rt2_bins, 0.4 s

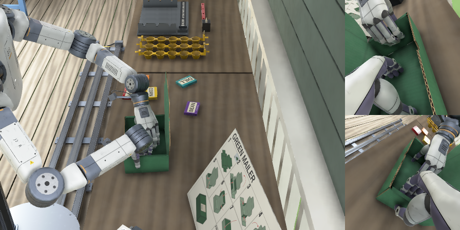R 495 -188 41, 1 0 -100, 12 99 0, 17, tips 16 32 121, 20 64 123, 4 65 122, -12 70 122, -27 72 109. L 534 -39 16, 1 -1 -100, -14 99 -1, 82, tips 13 4 124, 20 -94 125, 3 -91 124, -13 -94 122, -28 -96 107. Base. Camera 408 -1395 1135, 14 79 -59, 98 -18 -1

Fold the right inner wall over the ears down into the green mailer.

0 128 127 132 168 124 128 250 128 129 127 128 128 128 128 128 128 128 128 128 128 128 128 128 128 128 128 128 128 48 128 128 128 128 128 128 128 128 128 128 128 128 128 128 128 128 128 128
